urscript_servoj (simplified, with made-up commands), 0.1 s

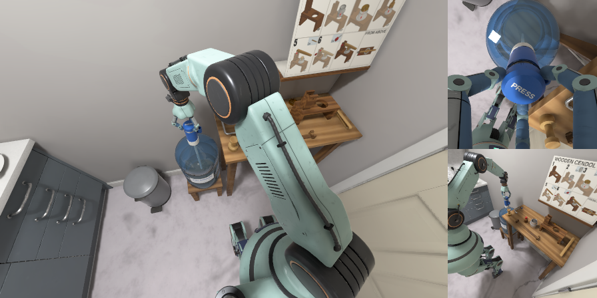R joints -25 43 71 -4 58 107, 539 262 98, 0 0 -100, 17 -99 0, 52, tips 0 -33 146, 31 17 146, -30 18 146. Torso joints 253. Base. Camera 40 197 685, 50 -10 -86, -20 -98 0
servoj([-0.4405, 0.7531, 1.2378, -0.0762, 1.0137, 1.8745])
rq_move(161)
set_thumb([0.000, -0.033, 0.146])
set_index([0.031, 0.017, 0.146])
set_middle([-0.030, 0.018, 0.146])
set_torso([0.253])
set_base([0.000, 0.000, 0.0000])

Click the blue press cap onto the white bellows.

servoj([-0.4414, 0.7473, 1.2356, -0.0768, 1.0218, 1.8752])
rq_move(188)
set_thumb([0.000, -0.027, 0.144])
set_index([0.019, 0.013, 0.143])
set_middle([-0.019, 0.014, 0.143])
set_base([0.000, 0.000, -0.0003])
